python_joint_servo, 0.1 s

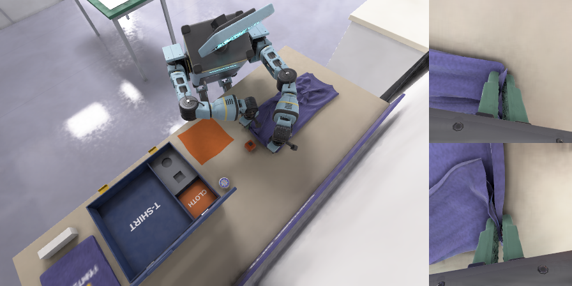R joints 128 6 -96 88 96 -82 57, 482 50 820, -2 4 -100, 43 -90 -5, 7. L joints 126 9 -99 45 97 -88 61, 676 129 818, -2 5 -100, 43 -90 -5, 7. Torso joints 303. Base. Camera 1033 -273 1850, -44 8 -89, 31 95 -6
right.servo_j([2.230, 0.103, -1.682, 1.543, 1.672, -1.433, 0.988])
right.gripper.move(0.007)
left.servo_j([2.201, 0.153, -1.731, 0.783, 1.684, -1.540, 1.063])
left.gripper.move(0.007)
torso.move(0.303)
base.move(0.000, 0.000, 0.000)

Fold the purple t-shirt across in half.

right.servo_j([2.249, 0.077, -1.659, 1.537, 1.684, -1.450, 1.010])
left.servo_j([2.228, 0.215, -1.721, 0.871, 1.685, -1.559, 1.090])
left.gripper.move(0.008)
